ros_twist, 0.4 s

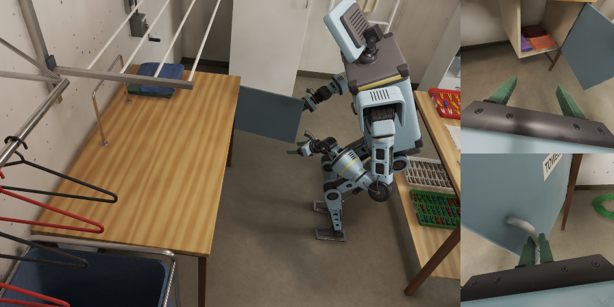R 332 -350 624, 74 31 -59, 39 -92 1, 10. L 370 129 740, 66 -46 -60, -58 -82 0, 80. Base. Camera 610 1558 1994, 5 -73 -69, -99 -12 6

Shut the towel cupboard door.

right_twist: {linear: {x: 0.047, y: 0.200, z: -0.001}, angular: {x: 0.01, y: -0.05, z: -0.10}}
right_gripper: {position: 0.008}
left_twist: {linear: {x: 0.000, y: 0.000, z: 0.000}, angular: {x: 0.00, y: 0.00, z: 0.00}}
left_gripper: {position: 0.080}
cmd_vel: {linear: {x: 0.000, y: 0.000}, angular: {z: 0.000}}
